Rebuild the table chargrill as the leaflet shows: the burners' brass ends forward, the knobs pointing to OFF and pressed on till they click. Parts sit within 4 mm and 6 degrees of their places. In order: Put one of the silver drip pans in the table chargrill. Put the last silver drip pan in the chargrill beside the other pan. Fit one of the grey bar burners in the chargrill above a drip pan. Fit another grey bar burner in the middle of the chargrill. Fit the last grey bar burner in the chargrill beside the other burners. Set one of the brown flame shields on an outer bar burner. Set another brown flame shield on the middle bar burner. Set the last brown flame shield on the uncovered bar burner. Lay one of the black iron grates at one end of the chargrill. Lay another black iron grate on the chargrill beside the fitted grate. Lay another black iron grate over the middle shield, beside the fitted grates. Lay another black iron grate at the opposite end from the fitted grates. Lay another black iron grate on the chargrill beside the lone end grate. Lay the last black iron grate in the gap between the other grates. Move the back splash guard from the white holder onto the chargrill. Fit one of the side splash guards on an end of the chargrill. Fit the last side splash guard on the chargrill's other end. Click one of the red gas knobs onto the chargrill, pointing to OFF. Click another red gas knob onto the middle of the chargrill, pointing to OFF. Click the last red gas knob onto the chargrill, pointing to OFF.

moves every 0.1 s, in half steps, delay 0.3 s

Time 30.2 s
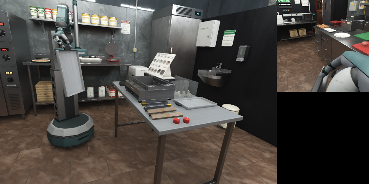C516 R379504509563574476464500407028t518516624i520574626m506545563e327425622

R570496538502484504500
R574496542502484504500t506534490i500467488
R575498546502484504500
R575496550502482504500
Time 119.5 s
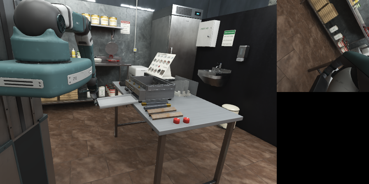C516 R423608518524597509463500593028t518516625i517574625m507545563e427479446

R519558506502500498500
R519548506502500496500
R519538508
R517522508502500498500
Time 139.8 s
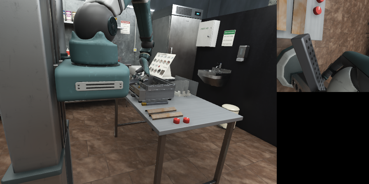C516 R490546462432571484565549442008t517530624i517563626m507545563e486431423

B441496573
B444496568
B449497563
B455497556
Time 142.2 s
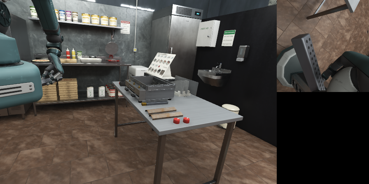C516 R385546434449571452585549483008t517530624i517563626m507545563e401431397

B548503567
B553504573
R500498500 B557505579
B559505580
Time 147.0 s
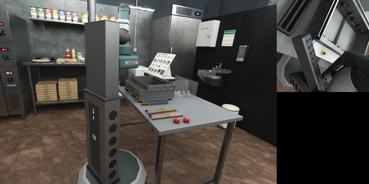C516 R462546614441571461581550468008t517530624i517563626m507545563e467431574

B537497457
R496498498 B531498465
B525498474
R496498500 B518499483
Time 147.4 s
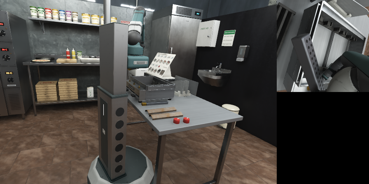C516 R498546625435571472574550454008t517530624i517563626m507545563e498431585

R494496499 B511499490
hold
hold
hold
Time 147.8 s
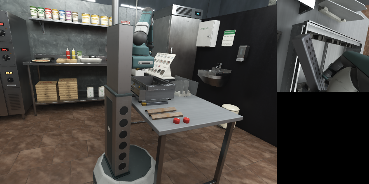C516 R516546628433571478570549449008t517530624i517563626m507545563e514431589

hold
hold
hold
hold
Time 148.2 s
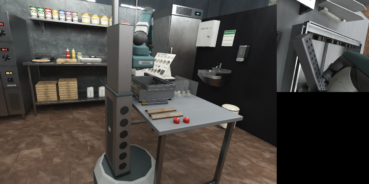C516 R515546628434571478570549449008t517530624i517563626m507545563e515431589

hold
R503502494496506498500 B500500500
R505504489490514495500
R508508483485520492500
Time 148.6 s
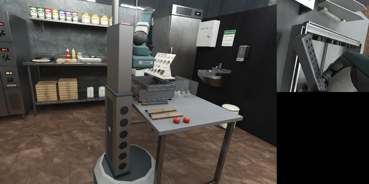C516 R516546628433571478570549448008t517530624i517563626m507545563e515431589

R510512481483524490500
R510512479481526488500
R509512477479526488500
R509512477477526487500
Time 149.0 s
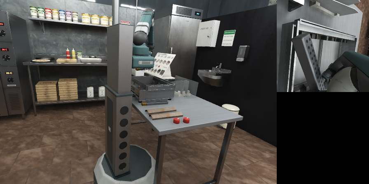C516 R517548626434573479566542437008t517530624i517563626m507545563e516432590

R509512477477526485500
R509514477477524485500
R508516479477524485500
R508522481479522486500
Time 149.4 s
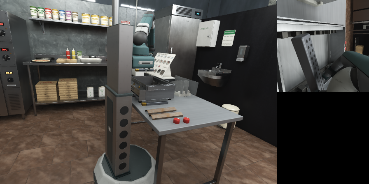C516 R520551621438576480555524420008t517530624i517563626m507545563e518436592

R508528483481518486500
R505532487487512491500
R503532492492506495500
R500520498t502529489i504470486
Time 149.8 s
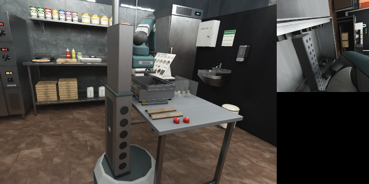C516 R522555616443579478542505409008t517530624i517563626m507545563e521442596

hold
hold
hold
R500514498502498500500
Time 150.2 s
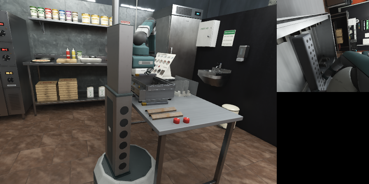C516 R522561615445580476538499407008t517530624i516562626m507545563e522448599

R498532498504498502500
R498546498502498502500
R500554500
R500548500
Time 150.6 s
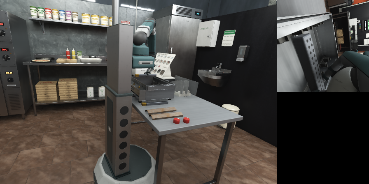C516 R522563615445580477538500408008t517530625i516562626m507545563e522448599

R500538500
R500528498
R500522498
R500512500
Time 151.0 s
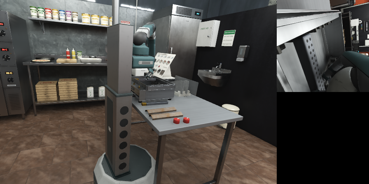C516 R522574615444580477539500408008t517530625i516562626m507545563e523456602

hold
hold
hold
R502490500
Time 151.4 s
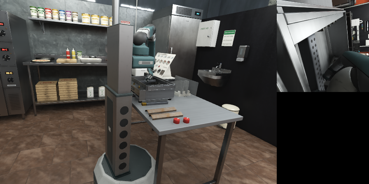C516 R522578615444580477539501408008t517530625i516562626m507545563e523460604

R502482500
R500480498
R500480498
hold
hold
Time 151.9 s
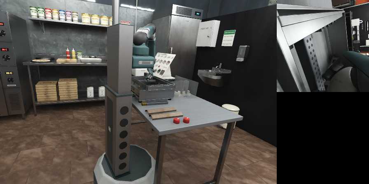C516 R522576615444580477539501408008t517530625i516562626m507545563e523459603

R500498500
Rt501530489
hold
R500502500502498500500
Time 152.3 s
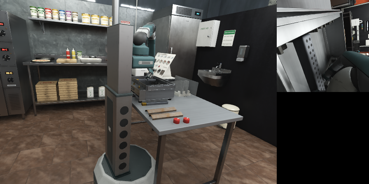C516 R522574615444580477539501408008t517530625i516562626m507545563e523457603

R500508500504498500500
R500510500504498500500
R500510500
R500512500
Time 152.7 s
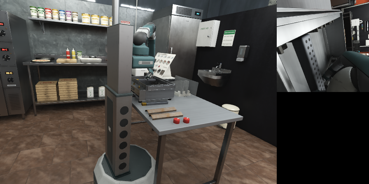C516 R522574615444580477539501408008t516530625i516562626m507545563e523457603

R502512500
hold
hold
hold
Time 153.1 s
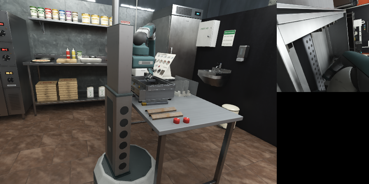C516 R522577615444580478540503408008t516530625i516562626m507545563e523458603

R500504498
R502500496
R502498496500502500500
R500498498
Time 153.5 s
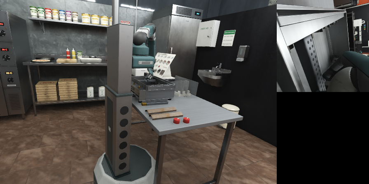C516 R522577615444580478540503408008t514530625i515562626m507545563e523459603

R498498502500500500500
R496500504500498500500
R495500506
R495500506
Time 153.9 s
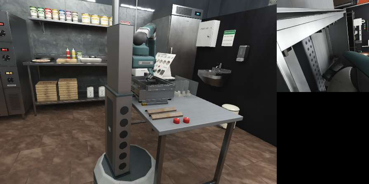C516 R523576614444580479539503408008t515530625i516562626m507545563e524458603

R498502502
R500502496
R503502494
R503504492
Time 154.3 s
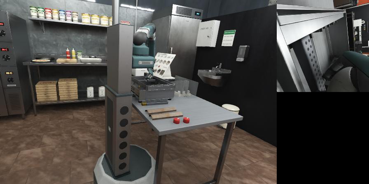C516 R522576615444580478540503408008t515530625i516562626m507545563e523458603

R500504496
R500504500
R502506504
R501506506
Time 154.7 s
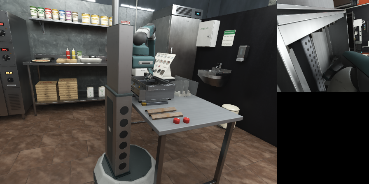C516 R522577615444580479540503408008t514530625i516562625m507545563e523458603

R502508502
R500508500
R500508498
hold
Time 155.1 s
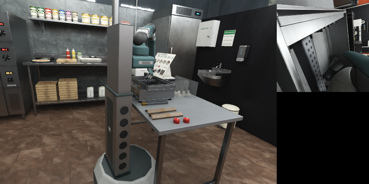C516 R522577615444580478540503408008t514530625i515562625m507545563e523459603

Rt506530488
hold
hold
R500504498
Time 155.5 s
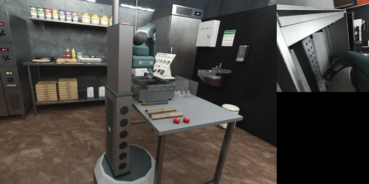C516 R522577615444580478540503408008t513530625i515562625m507545563e523459603

R502502496
R504500496500502500500
R504498496
R502498498
R498498500
R498498504
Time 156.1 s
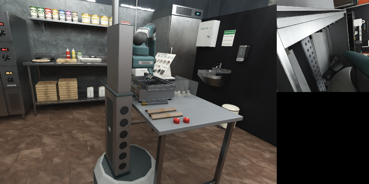C516 R523577615444580479539503408008t514530625i516562625m507545563e524458603

R498500504500498500500
R497500506
R495500506
R498500502
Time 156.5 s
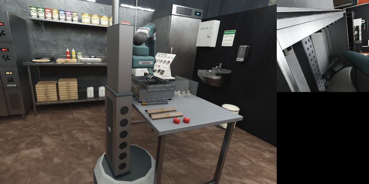C516 R523576615444580479539503408008t516530625i516562625m507545563e524458603

R500502496
R503502494
R503500494
R502500496
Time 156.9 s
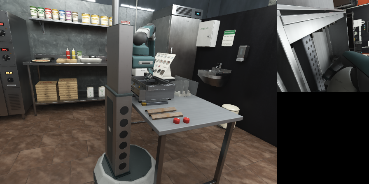C516 R522577616444580478540503408008t516530625i516562625m507545563e523459603

hold
R502500500
R502500504
R499500506
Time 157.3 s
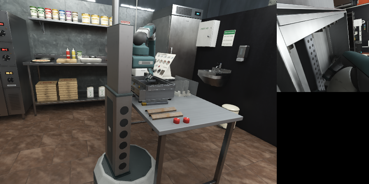C516 R522577615444580478540503408008t517530625i516562625m507545563e524458603

R499500506
R500502500
R500504498t501529488
R500502498
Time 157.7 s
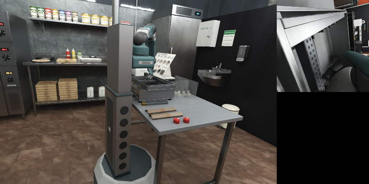C516 R522577615444580478540503408008t517530625i516562626m507545563e523459603

hold
R500498498
hold
R500502500
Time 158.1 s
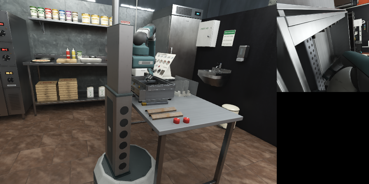C516 R522578615444580478540503408008t517530625i516562625m507545563e524460603

R500512500
R500524498
R500528498
R500522500t501523492i504477491
R500512500t500508498i501492498
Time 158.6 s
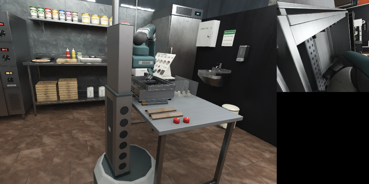C516 R522579615444580478540503408008t517530625i516562625m507545563e524460604

Rt500499500i499501500
Rt500497500i499503500
Rt500495500i500505500
hold
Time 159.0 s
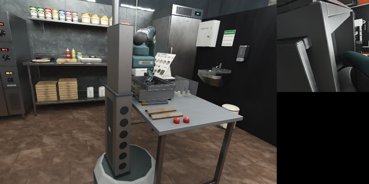C516 R522584615444580478540503408009t517530625i517563626m507545563e524464605

Ri500502500m500500502
Rt499500500i499500500m500499506
hold
Rt499501500m500500506
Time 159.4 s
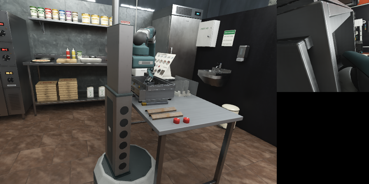C516 R522584615444580478540503408016t517525625i516568626m507545563e524464605

hold
Rm500501504
Rm500500502
R500496500m500500502
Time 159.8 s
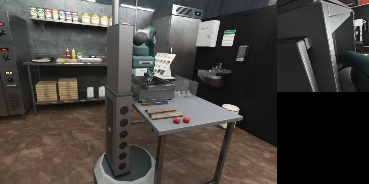C516 R522584615444580478540503408016t516525625i515568626m507544569e524464605

R500480500t499501500m500500502
R500460500
R500438500
R506426499500502500500t500502499i500497499
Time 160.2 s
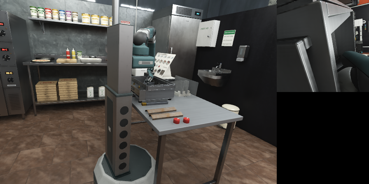C516 R522584615444580478540503408016t516525625i515568626m507544572e524464605

R527428489500510500500t501508498i501491498
R553436480500518500500t500506500i500494500
R572444472500522502500t500503500
R580448468500526502500t500502501i500497501
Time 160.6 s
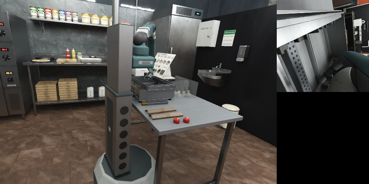C516 R523572615444580479539503408014t515526625i515567626m507544574e523454601

R580452465498528500500t500503500i501495500
R575452460498528500500t500504500i501494500
R571454455500526500500t500505500i501494500
R567454453500526500500t500504500i501494500
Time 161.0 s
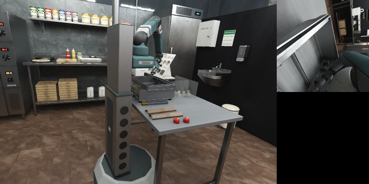C516 R537559610441580489524504403005t515532624i515561626m507544574e533444592

R559458456498524500500t500504500i501495499
R549464461498520500500t499505500i500496499
R537474472500514500500t500505500
R524482481500510500500t500503499i500496499
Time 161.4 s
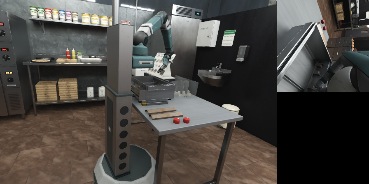C516 R553549601440580501504504400000t515537624i517554626m507544574e544438581

R511490491t501505498i501493498m500499497
R502498498498502500500i501494498m500500497
Rm500500497
Rt500505499m500500497
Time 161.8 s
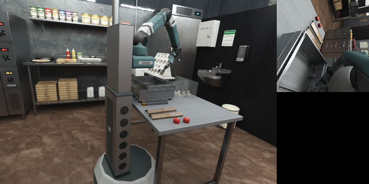C516 R562543594441580508491504400000t515540625i516552626m507544574e549434574

Rt500504499i500499500m500500499
Rt500504499i500501500m500500501
Rt500504499m500500503 B500500499
Rt500505499 B500500491
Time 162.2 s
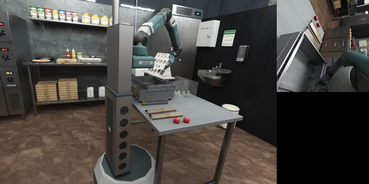C516 R563542594441580508490503401000t515538625i517549625m507544569e549434573

Rt500504499i500501500 B499500477
Rt500503499m500500501 B498500461
Ri500502500m499500501 B498500448
R502500498m499500501 B498500438
R502500498m500500501 B498500432
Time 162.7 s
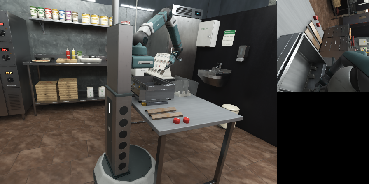C516 R565542592441580510488503401000t515539625i517550625m507544572e550434572

Rt500504499i500501500 B497500428
B497500429
B497500433
B498500442
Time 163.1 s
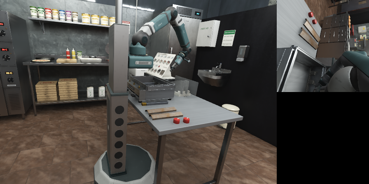C516 R576542576444580520470503405000t515538625i517550625m506544573e558434559

Rt500503499i500502500 B499500453
B499500467
B499500482
B497500492
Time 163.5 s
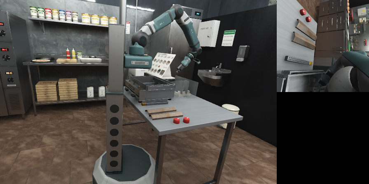C516 R584542557449580531452503412000t515538625i517550625m506544574e564434544

R500500504 B492500490
B483500479
B473501466
R496498496 B464502454
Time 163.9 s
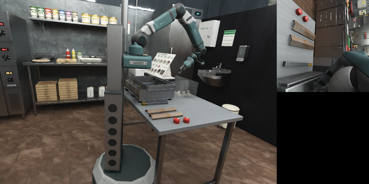C516 R586542550451580535446503416000t515538625i517550625m506544574e565434539

B457502445
B451503437
B446504430
B442504426
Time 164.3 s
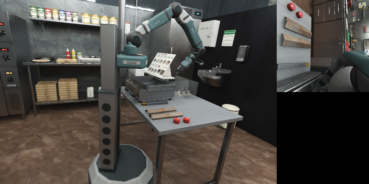C516 R578542541454580539438503421000t515538625i517550625m506544574e556434532

B439504425
B439504423
R500500500 B439505422
B441504425
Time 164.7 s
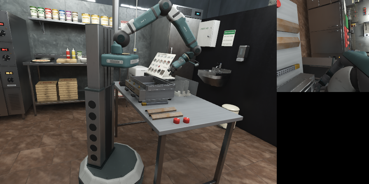C516 R558542523463580548423503436000t515538625i517550625m506544574e534434519

B445504432
B450503438
B457503446
R502500500 B464502455
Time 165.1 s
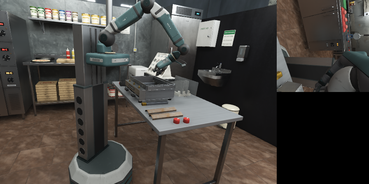C516 R531542509476580555411503455000t515538625i517550625m506544574e507434510

B472502465
R502500502 B481501477
B490501489
R504502500
